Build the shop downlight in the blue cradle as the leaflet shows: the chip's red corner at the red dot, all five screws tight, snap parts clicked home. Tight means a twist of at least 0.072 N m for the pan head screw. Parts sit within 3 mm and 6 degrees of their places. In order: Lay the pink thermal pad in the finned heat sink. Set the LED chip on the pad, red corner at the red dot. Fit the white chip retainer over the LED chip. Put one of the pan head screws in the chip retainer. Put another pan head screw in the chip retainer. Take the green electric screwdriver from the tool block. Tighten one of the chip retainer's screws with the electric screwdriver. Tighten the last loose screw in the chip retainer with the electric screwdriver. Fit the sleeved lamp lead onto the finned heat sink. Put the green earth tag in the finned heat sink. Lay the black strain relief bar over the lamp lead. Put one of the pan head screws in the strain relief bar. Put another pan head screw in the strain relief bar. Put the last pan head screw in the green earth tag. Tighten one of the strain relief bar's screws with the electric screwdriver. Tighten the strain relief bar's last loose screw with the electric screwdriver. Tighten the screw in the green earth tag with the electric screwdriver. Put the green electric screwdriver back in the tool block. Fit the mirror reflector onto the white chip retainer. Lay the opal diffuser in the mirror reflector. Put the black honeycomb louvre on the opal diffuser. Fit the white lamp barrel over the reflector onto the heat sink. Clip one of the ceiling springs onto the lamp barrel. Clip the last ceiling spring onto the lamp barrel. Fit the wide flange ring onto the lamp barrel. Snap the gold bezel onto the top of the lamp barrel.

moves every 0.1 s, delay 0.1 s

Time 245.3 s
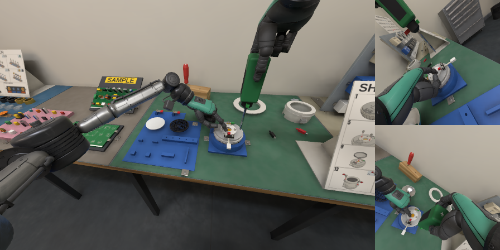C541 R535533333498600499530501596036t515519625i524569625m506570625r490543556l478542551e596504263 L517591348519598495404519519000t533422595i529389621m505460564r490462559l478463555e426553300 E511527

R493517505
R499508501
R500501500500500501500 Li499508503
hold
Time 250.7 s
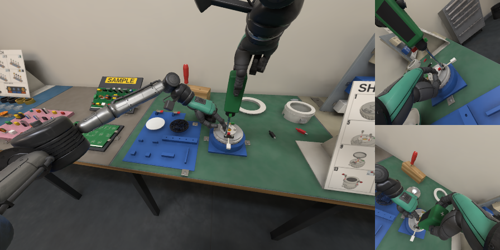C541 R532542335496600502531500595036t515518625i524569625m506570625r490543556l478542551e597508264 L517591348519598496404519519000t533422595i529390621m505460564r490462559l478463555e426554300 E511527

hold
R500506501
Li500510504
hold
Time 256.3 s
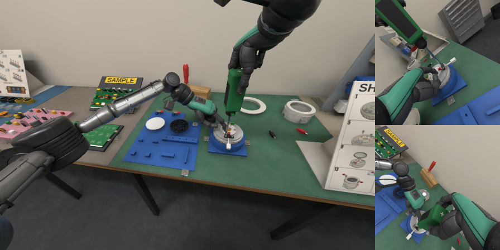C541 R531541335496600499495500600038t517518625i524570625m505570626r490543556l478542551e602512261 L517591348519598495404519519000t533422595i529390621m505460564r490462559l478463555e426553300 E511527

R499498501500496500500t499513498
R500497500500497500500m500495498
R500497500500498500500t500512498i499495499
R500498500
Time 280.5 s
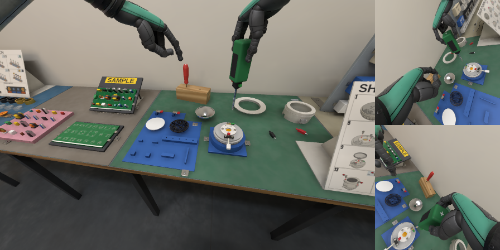C541 R538528354496600499478500597037t515518625i523570626m506570625r490543556l478542551e594510268 L478528347505600503430506429000t533422595i528391621m505460564r490462559l478463555e398522285 E511527

L474493499498481502500
L474496499498481502500
L474498499498481502500
L474499499498481502500
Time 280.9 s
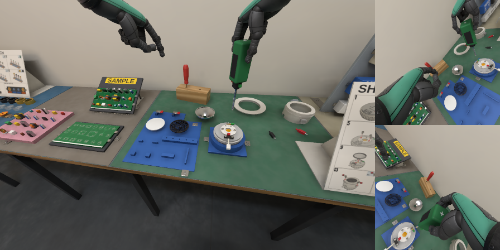C541 R538528354496600499478500597037t515518625i523570626m506570625r490543556l478542551e594510268 L469527347503600502449504414000t533422595i528391621m505460564r490462559l478463555e395521282 E511527

L475499499498482501500
L475499499498482501500
L478500499499484502500
L483500499499487502500
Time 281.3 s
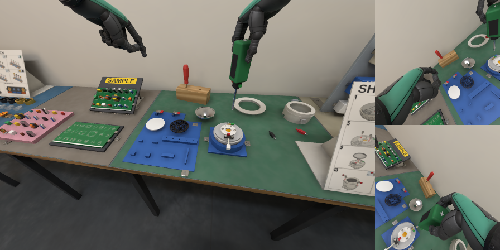C541 R538528354496600499478500597037t515518625i523570626m506570625r490543556l478542551e594510268 L458526346501600500473500404000t533422595i528391621m505460564r490462559l478463555e392521279 E511527

L490500499499492501500
hold
L499499499
hold
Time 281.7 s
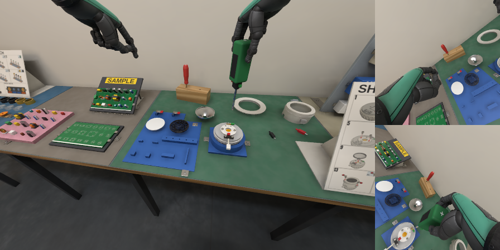C541 R538528354496600499478500597037t515518625i523570626m506570625r490543556l478542551e594510268 L454526346500600499482499402000t533422595i528391621m505460564r490462559l478463555e391521278 E511527

hold
hold
hold
R500498499
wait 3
B503505500
B509512500
R498499501500499500500 B516521500
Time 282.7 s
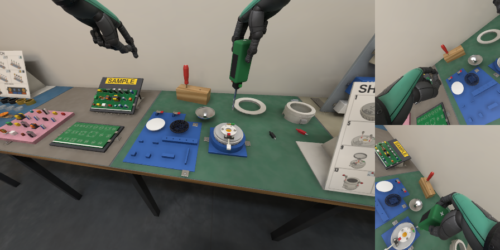C541 R538528354495600499478499597037t515518625i523570626m506570625r490543556l478542551e593510268 L454526346499600500482500402000t533422595i528391621m505460564r490462559l478463555e391521278 E511527

B522528500
B527536499
Rt499518496 B531542499
B534546500
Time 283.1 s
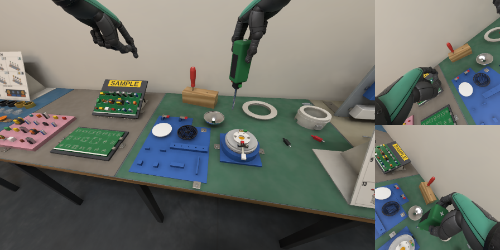C541 R538528354495600499477500597037t515518625i523570626m506570625r490543556l478542551e593510268 L454526346500600499482499402000t533422595i528391621m505460564r490462559l478463555e391521278 E511527

R499498499 B536549500
B538550500
B538550499
L500500500 B536547500
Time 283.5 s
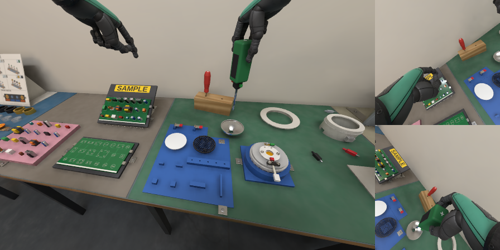C541 R538528354496600499477500597037t514518624i523570626m506571626r490543556l478542551e594510267 L455526346500600499482499402000t533422595i528391621m505460564r490462559l478463555e391521278 E511527

B533544499
B529539500
B524533499
R501498498t502518497 B519526500
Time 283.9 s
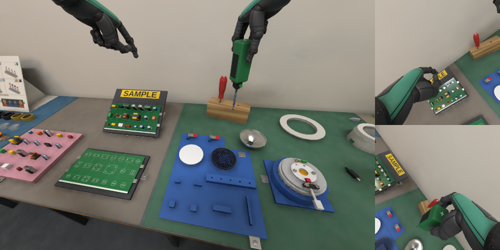C541 R538528354496600499477500597037t514518624i523570626m506571626r490543556l478542551e594510267 L455527346500600499482499402000t533422595i528391621m505460564r490462559l478463555e392521278 E511527

B513517500
B507509500
hold
hold
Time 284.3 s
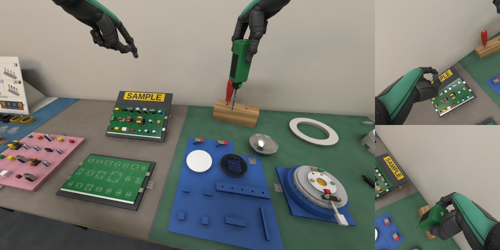C541 R538528354496600499477500597037t515518625i523570626m506571626r490543556l478542551e594510267 L455527346500600499482499402000t533422595i528391621m505460564r490462559l478463555e391521278 E511527

hold
hold
hold
hold
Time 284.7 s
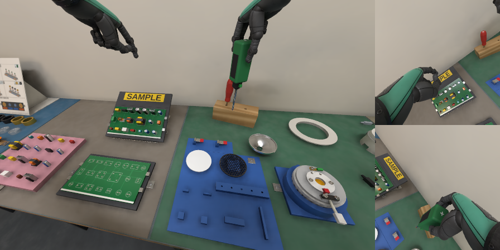C541 R538528354496600499477500597037t515518625i523570626m506571626r490543556l478542551e594510267 L455527346500600499482499402000t533422595i528391621m505460564r490462559l478463555e391521278 E511527

hold
E499501
E487504
E460512
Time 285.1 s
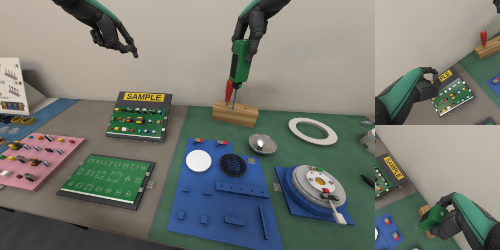C541 R538528354495600499477500597037t515518625i523570626m506571626r490543556l478542551e594510268 L454526346500600499482499402000t533422595i528391621m505460564r490462559l478463555e391521278 E510527

E425522
E392532
E371538
E367539
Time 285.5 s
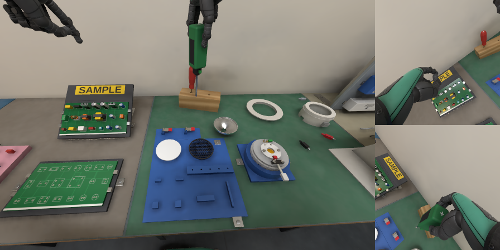C547 R500526360496600498450500587037t515518625i523570626m506571626r490543556l478542551e579508293 L422525329500600499511499401000t533422595i528391621m505460564r490462559l478463555e381519246 E493532

E381535
E410526
hold
hold
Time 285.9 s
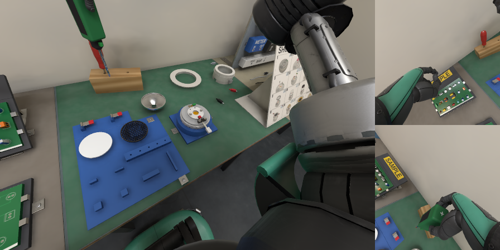C552 R438524347497600496415500553037t515518625i523570626m506571626r490543556l478542551e539507324 L384523282500600499556499417000t533422595i528391621m505460564r490462559l478463555e387517189 E465541

hold
hold
hold
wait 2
R501491505500503500500
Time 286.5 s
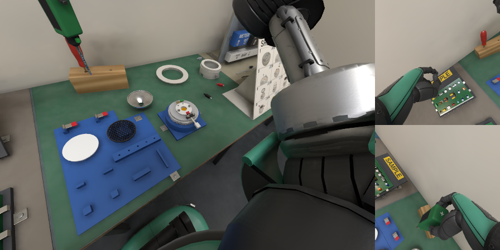C552 R435524345497600496414500550037t515518625i523570626m506571626r490543556l478542551e536507325 L383523279500600499559499419000t533422595i528391621m505460564r490462559l478463555e388517186 E463541

R501484513500507500500
R501480523500513501500
R501483530499517501500
R502490535499519501500
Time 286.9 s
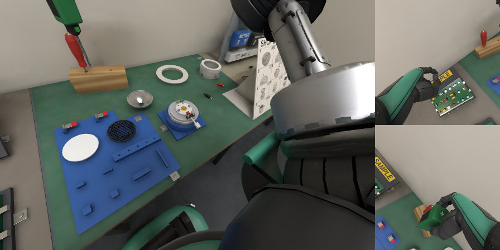C552 R435518353496600496423500564037t515518625i523570626m506571626r490543556l478542551e532504323 L383523279500600499559499419000t533422595i528391621m505460564r490462559l478463555e388517186 E463541

R502499536499519501500
R502511536500519501500
R503522536500520501500
R502532535500519501500e493510502
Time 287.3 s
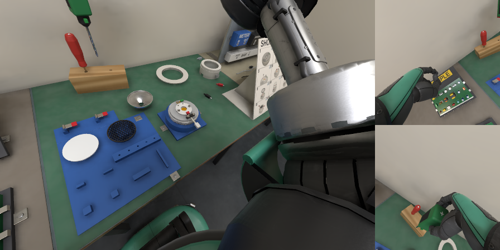C552 R436521366494600496440500580037t515518625i523570626m506571626r490543556l478542551e528503322 L383523279500600499559499419000t533422595i528391621m505460564r490462559l478463555e388517186 E463541

R502535532500518501500e494510502
R502532522500513501500
R501525512501507500500
R501514504501503500500
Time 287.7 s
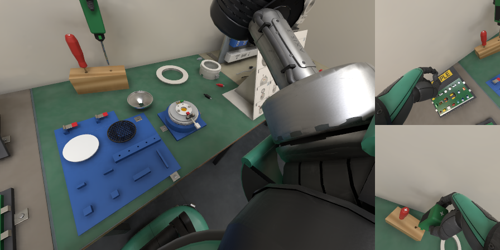C552 R436535378492600497458500591037t515518625i523570626m506571626r490543556l478542551e526508323 L383523279500600499559499419000t533422595i528391621m505460564r490462559l478463555e388517186 E463541

R500504501
hold
hold
hold
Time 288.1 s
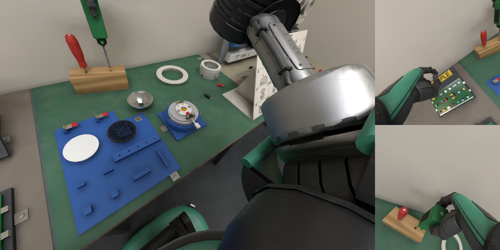C552 R436538379492600498460499592037t515518625i523570626m506571626r490543556l478542551e526510324 L383523279500600499559499419000t533422595i528391621m505460564r490462559l478463555e388517186 E463541

hold
R501498499
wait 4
R500499499500503500500
R501500498501506500500
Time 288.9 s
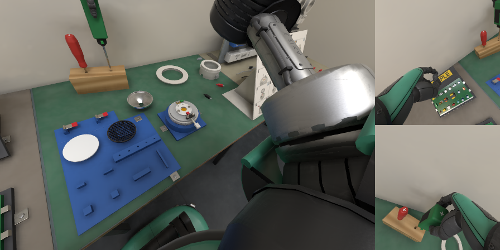C552 R436538378492600498461499592037t515518625i523570626m506571626r490543556l478542551e526510324 L383523279500600499559499419000t533422595i528391621m505460564r490462559l478463555e388517186 E463541

R500502497501507499500
R500503497501505499500
R500505498500503500500
R501507499
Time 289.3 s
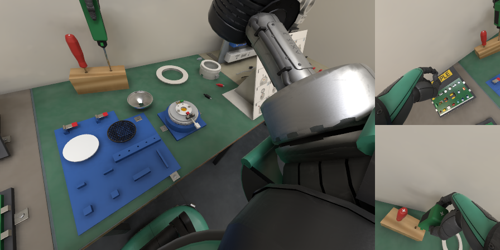C552 R436540378493600499468498595037t515518625i523570626m506571626r490543556l478542551e526510324 L383523279500600499559499419000t533422595i528391621m505460564r490462559l478463555e388517186 E463541

R501508500
R501507500
hold
R500500499
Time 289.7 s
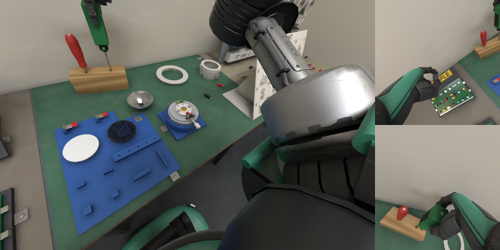C552 R436542378493600499468498595037t515518625i523570626m506571626r490543556l478542551e526511324 L383523279500600499559499419000t533422595i528391621m505460564r490462559l478463555e388517186 E463541

hold
hold
hold
R501506500
R500513500
